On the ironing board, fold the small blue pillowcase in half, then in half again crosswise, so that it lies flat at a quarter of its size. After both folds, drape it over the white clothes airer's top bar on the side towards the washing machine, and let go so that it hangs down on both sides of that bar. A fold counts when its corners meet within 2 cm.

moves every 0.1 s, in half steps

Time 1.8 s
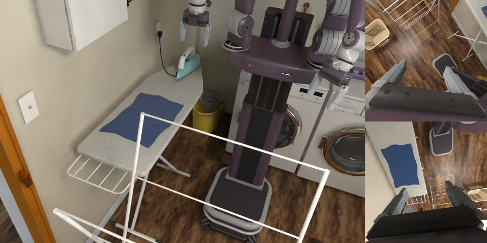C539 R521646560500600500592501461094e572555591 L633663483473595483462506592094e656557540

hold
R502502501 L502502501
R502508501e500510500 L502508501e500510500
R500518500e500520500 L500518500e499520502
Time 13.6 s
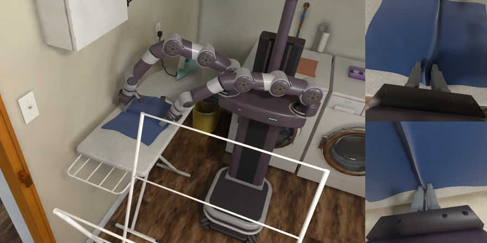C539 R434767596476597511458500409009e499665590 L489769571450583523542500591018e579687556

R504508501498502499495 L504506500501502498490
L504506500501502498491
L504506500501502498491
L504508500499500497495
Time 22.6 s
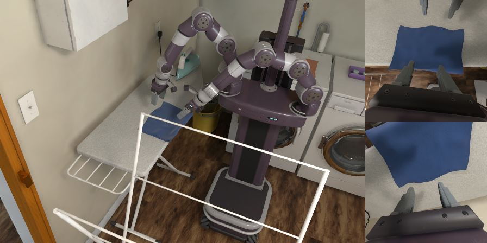C539 R479744587485598510449501414059e529631586 L515750567448583522549508587059e595653554

R474494495498474499500 L508500518509480486500
R482494495498482499500 L507500511508486490500
R492496499499490502500 L506500507504492495500
hold
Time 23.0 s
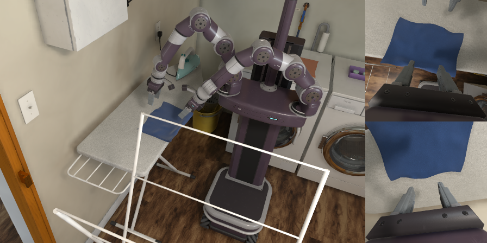C539 R475743586484599507461500408059e527632587 L515750570451585521539500592059e594652556

R503498499500500500500
R503498499
hold
R502502501
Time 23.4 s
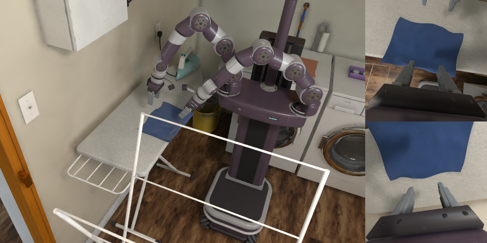C539 R475743586484599507461500408059e527632587 L516750570451585520539500592059e594652556

R499516504500502500500
R495534507501504503500
R489554511501506503500
R485564511501506503497
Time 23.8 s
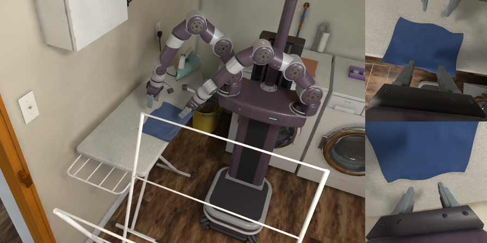C539 R474749587484598507460500408059e522637587 L516750570451585520539500592059e594652556

R488560510499504502500
R493548508499504502500
R496532505
R499524502
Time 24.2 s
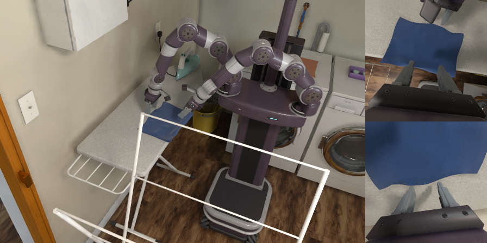C539 R471762589484598508456500410056e514644587 L515750570451585520539500592059e594652556

R499522502
R501522503
R502520501
R502518501
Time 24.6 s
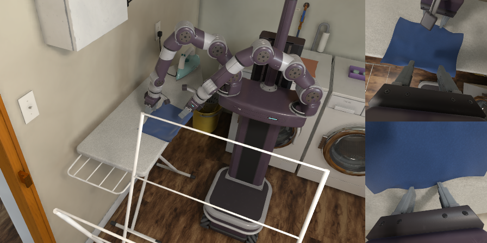C539 R470767590483598508456500410056e512648587 L515750570451585520539500592059e594652556

R502512501
hold
hold
hold
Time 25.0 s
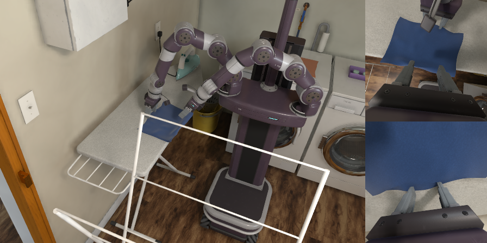C539 R470768590483598508457500410056e511649587 L516750570451585520539500592059e594652556

R502504501500500500490
R500506500502498501490
R500506500502500501490
R502506501500502500490
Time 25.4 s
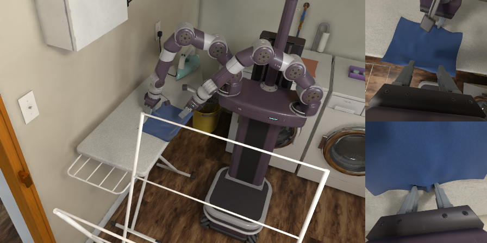C539 R470768590483598508457500410037e511650587 L516750570451585520539500592059e594652556

R502506501500500500490
R502506501500498500490
R502506501500500500490
R502506501500502500490
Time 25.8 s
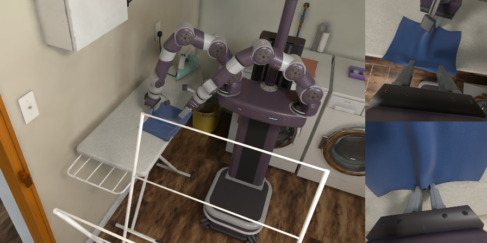C539 R470768590483598508456500410019e511649587 L516750570451585520539500592059e594652556

R502506501500500500490
R502506501500498500490
R502506501500500500493
R502506501500502500495
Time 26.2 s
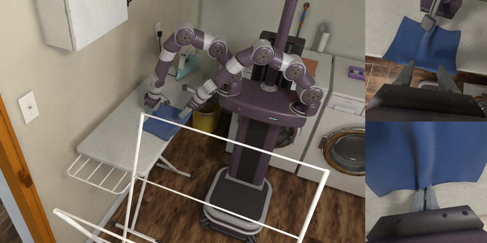C539 R470768589483598508457500410005e511649587 L516750570451585520539500592059e594652556

hold
hold
R498494506 L492512505500502500500
R490484509 L481526510500504500500
R481484512 L476532512498506499500
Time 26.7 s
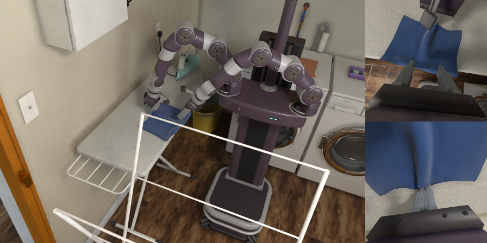C539 R469767590483598508456500410003e511649588 L513753571452585521540500592059e591655556

R478488513 L479530511498506499500
R479494511 L481528512500504500500
R479494509 L481526510500504500500
R489496507 L489516507
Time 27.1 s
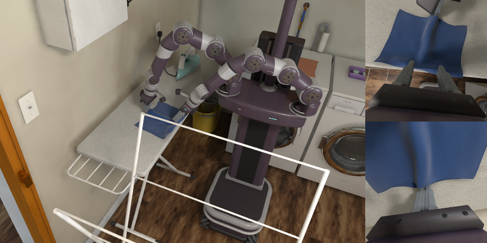C539 R464765593483598508456500410003e510649589 L508760573454586522544500590059e587662557

hold
R502498501
hold
hold
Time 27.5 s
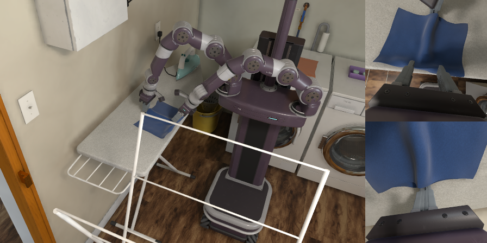C539 R463765593483598508456500410003e509649590 L508760573454586522544500590059e586663557

L497508503
L486522510
L482530513
L485530511
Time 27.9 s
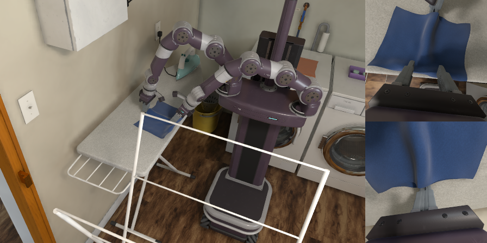C539 R463765593483598508456500410003e509649590 L505765575454586523544500590059e584668558

L491524507
L497522501
L503518499
hold
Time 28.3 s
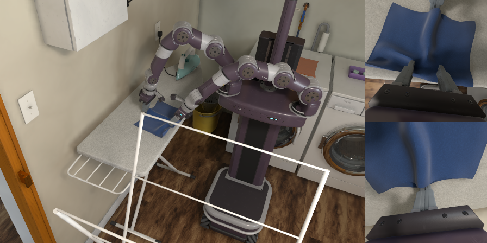C539 R463765593483598508456500410003e509649590 L503769576454586523544500590059e582673559

hold
hold
hold
L503506499501500498500
hold
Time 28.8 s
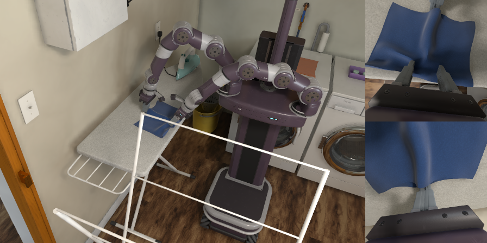C539 R463765593483598508456500410003e509649590 L503769576454586523544500590059e582673559

hold
L503508499500498500492
L503508499500498500490
L504508500501500498490
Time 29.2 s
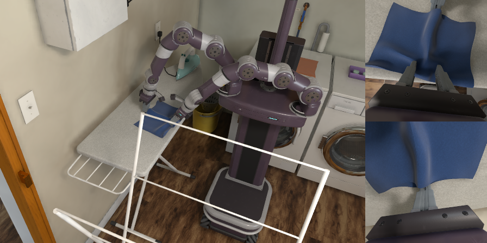C539 R463765593483598508456500410003e509649590 L503769576453586523543500590049e582673559

L504508500501502498490
L504508500500500500490
L506508500500498500490
L506508502501500498490
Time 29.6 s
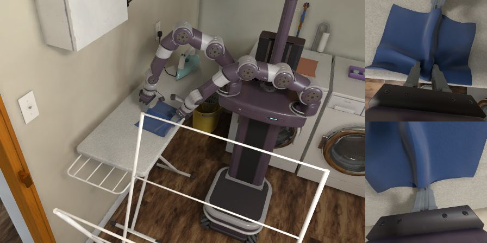C539 R463765593483598508456500410003e509649590 L503769576453585523543500590031e582673559

L506508500501502498490
L504508500501500498490
L504508500501498498490
L504508500500500500492
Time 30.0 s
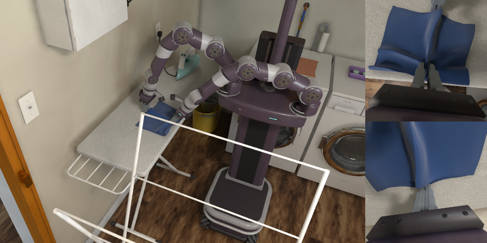C539 R463765593483598508456500410003e509649590 L503769576454586523543499590014e582673559

L506508500500502500493
L506508500501502498495
hold
hold
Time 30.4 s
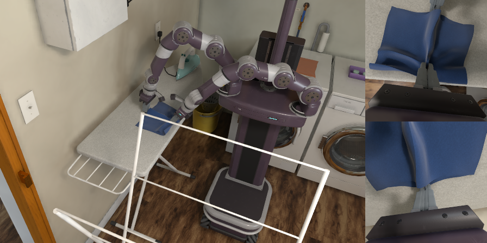C539 R463765593483598508456500410003e509649590 L503769576454585524544499590006e582673559

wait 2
R501480496 L504488495498500499500
R500458494499500502500 L505464491
R500438489 L502434488
R501426487497500501500 L508418486498500499500
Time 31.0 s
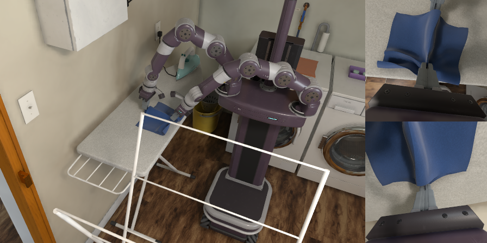C539 R463758592482598508456499410003e513644589 L503762575454586523544500590004e584668558

R501420485497500501500 L506412485497500501500
R499420485496500500500 L504412484497500501490
R498424478495500502500 L500416477496500500500
R493428467492500503500 L496422464494500500500
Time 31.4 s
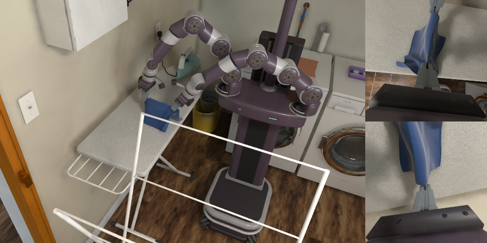C539 R463743589482598505456496410003e522635588 L503745572453585522544502590004e589656556

R486444446490500505500 L492440443491500501500
R480460424486500508500 L486458424490500505500
R476476410482500508500 L481476409487500506500
R475486403482500508500 L480486405487500506500
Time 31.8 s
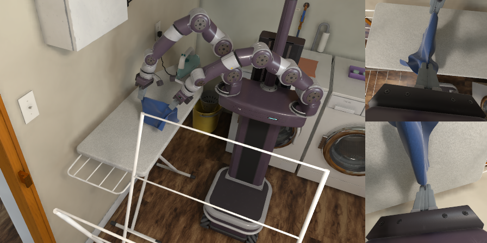C539 R459732573477597495456485411003e526632584 L499733556451586515544510589004e591653550

R475490403481500510500 L481492403487498506500
R475490403479500509500 L479492402487498506500
R476490405479500509500 L480490405485500505500
R474488405481500510500 L480490405485500507500
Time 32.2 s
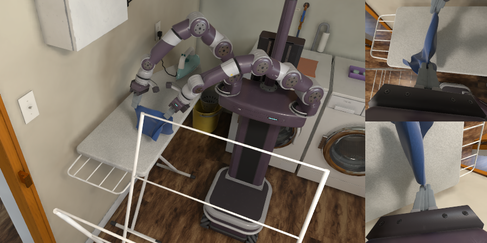C539 R454731552472594482457471414003e524634578 L494732535448585508544519588004e589658542

R474490405481500512500 L480492405486500508500
R478494411481500510500 L483498410487500506500
R484508430481500510500 L488510429487498506500
R492524454484500509500 L496526454487498506500
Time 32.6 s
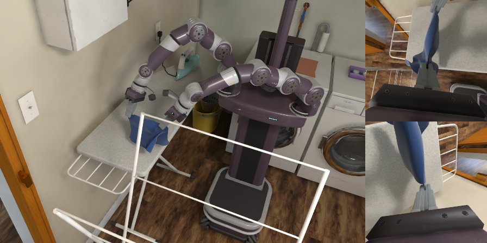C539 R450731534466589470460458419003e522638572 L490732517444583500543529586004e587665534

R502538490487500506500 L506540489490500505500
R510544519492500505500 L513546518
R516546536492500505500 L517548534495500502500
R520546542492500505500e495526524 L520548542493500502500
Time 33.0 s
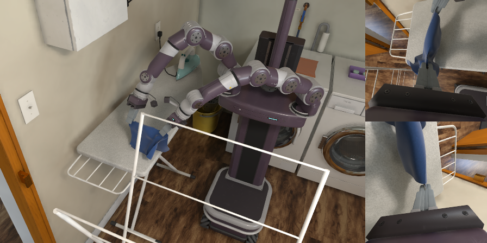C539 R451740535464586463461450422003e520642573 L491741518442581496542534584004e587665536

R521544546492502505500e496528526 L523544545492500503500e500500517
R523544547492500505500 L525546548492500503500e496496528
R523542547490500505500 L525542548492498503500
R523540547490500505500 L523542545493498502500
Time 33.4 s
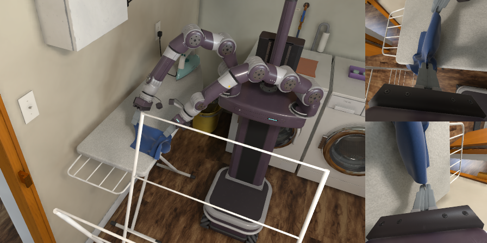C539 R455750544461581457463443427003e520649580 L496751527440580491541540582004e587664542

R521532540492500505500 L520534538495500502500
R517522530494500504500 L515524529495500502500
R514520525497500503500 L513520527
R515522527495500502500 L515522529495500502500
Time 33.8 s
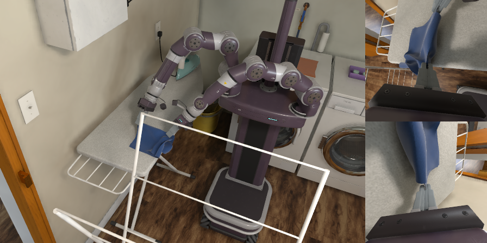C539 R458756552459578453465438429003e522654585 L499758535439579489541543581004e587666546

R518526532492500503500 L519528535494500504500
R520528538492500503500 L526532540495500502500
R521526536494502504500 L524534537495500502500
R516520525495502502522 L517526528497500501521
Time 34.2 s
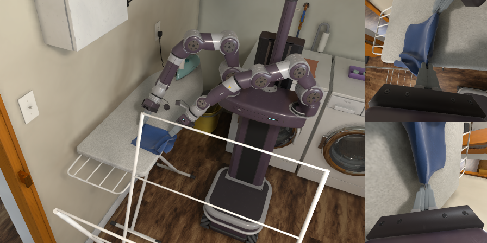C539 R462762559457574449466434433003e522660590 L502764542438577486540547579004e597681552

R507510511
R503502503 L504504501
hold
hold
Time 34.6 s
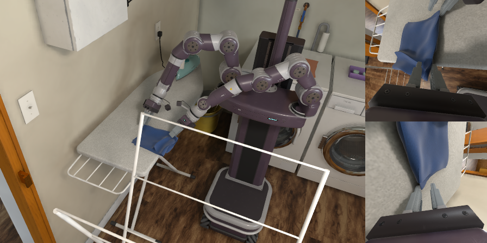C539 R462764561456573448466433434025e522661591 L503765544437577486540547579025e598684553

hold
R506482513 L519482507
R510464523503500499500 L535468509e541488505
R510444512513498494500 L542456501507500498500
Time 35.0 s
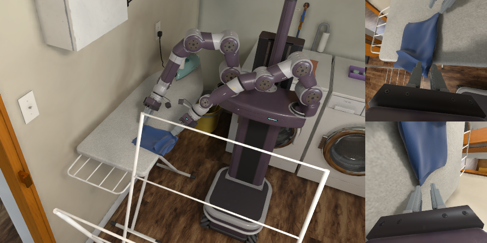C539 R463760563456574449466434434025e524658593 L506762544437577486540547579025e603683553

R507434492522498487500 L541456488517500496500
R499440468530498483500e505456482 L531466475524500494500e502436471
R494452455532498482503 L516476468526502493503
R492458454532500484500 L508482469524502494500
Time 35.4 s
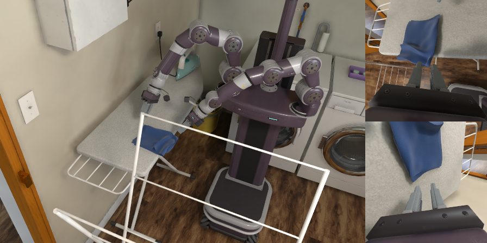C539 R464748558466587464461452421028e526644585 L512755540440580497541534585025e605671548

R495468456527498487500 L504488474521502495500
R495474456527498487509 L503492475522502493509
R494478453527498485500 L501494475524502494500
R492482452532498484509 L499496474524500494509
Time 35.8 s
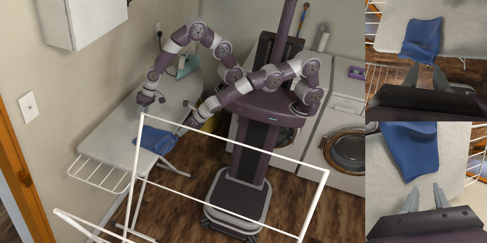C539 R463743548477596483458474413037e522638574 L512753534444582511543517589037e605674542

R494486455532500484500 L497498473524500494500
R495490462528500487504 L498500478521502495504
R498492471521500491500 L499502485516502497500
R499494485513500494500 L501500492509500499500
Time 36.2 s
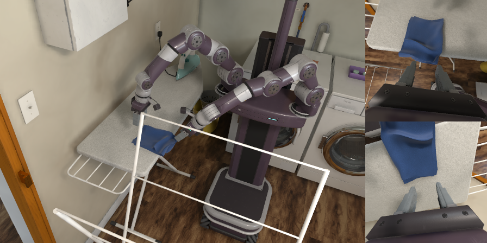C539 R462741540487599504456498410050e519643564 L511754529447581525544502590050e602678535

hold
L502496501
R504496501 L504498501500500500500
hold
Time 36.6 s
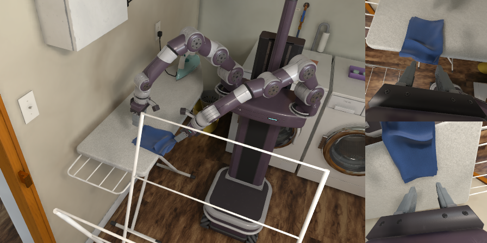C539 R461741539487599506456500410050e519644563 L511754529447581526544500590050e602678534

hold
R500516500501500503495 L502498501
R500538500503500508485
R500558500505500510500
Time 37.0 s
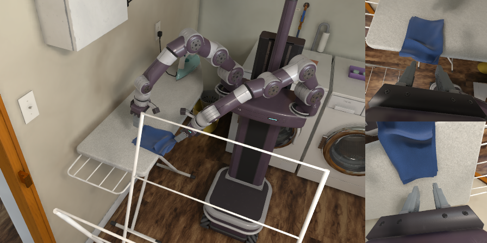C539 R461745539485599507456500410035e518646561 L511754529447581526544500590050e602679534

R500566500506500513493
R500560500506498513500
R500548500505498510500
R500534500502500507500
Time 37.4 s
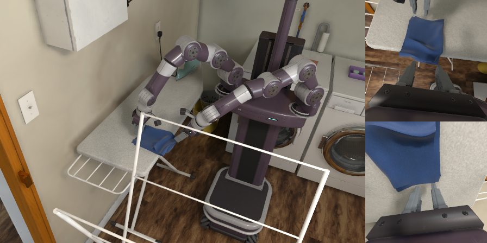C539 R460757539478597511457500410028e515653557 L511754529447581526544500590050e602678535

R502526501
R502522501501500503500
R501522503
R503522503
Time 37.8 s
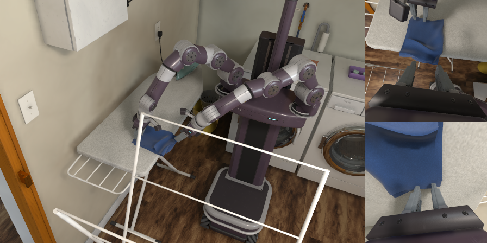C539 R460764539475596512457500410028e513657556 L511754529447581526544500590050e602678535

R501518503
R502510501
hold
hold
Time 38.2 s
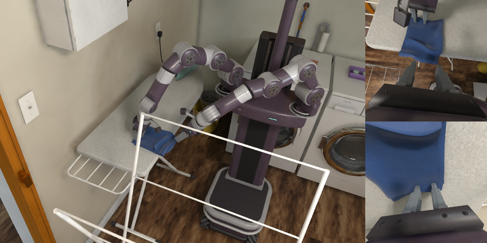C539 R460767539475596512457500410028e512658555 L511754529447581526544500590050e602679534

hold
R503502493500496500500
R506502485500492500500
R508502479500490500500
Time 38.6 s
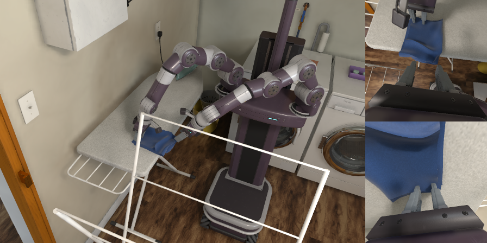C539 R460767537475596511460500408028e513658555 L511754529447581526544500590050e602679534

R508500479500490500500
R507482488
R506458496498498499500
R506430502497500492500
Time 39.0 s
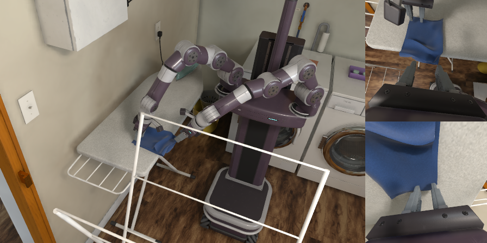C539 R461761535475596510463500407028e515656554 L511754529447581526544500590050e602679534

R511416506493502485500
R512426507492504482500
R511446504493502485500
R508472501497502490500
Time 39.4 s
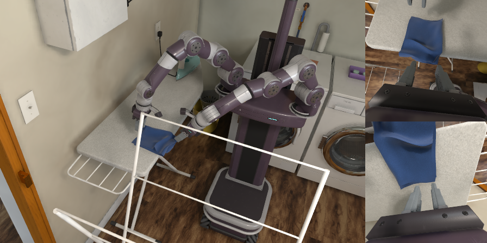C539 R463747536486599505462499408028e518647560 L511754529447581526544500590050e602679535

R504490501
hold
hold
hold
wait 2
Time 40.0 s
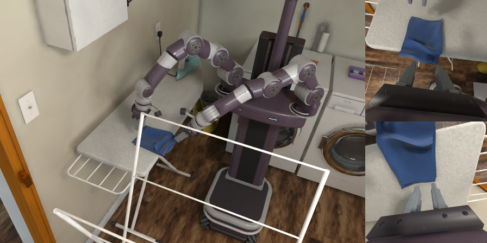C539 R463747536487599506461500408028e518647560 L511754529447581526544500590050e602678535

R503498503
hold
hold
hold
R501510487500500504500
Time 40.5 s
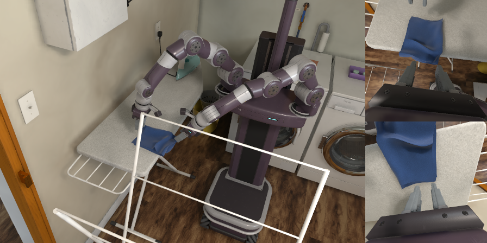C539 R463747536487599506461500408028e518647560 L511754529447581526544500590050e602678534

R497524473503500510500
R494538459506500513500
R492546452507500515500
R493544457507500515500
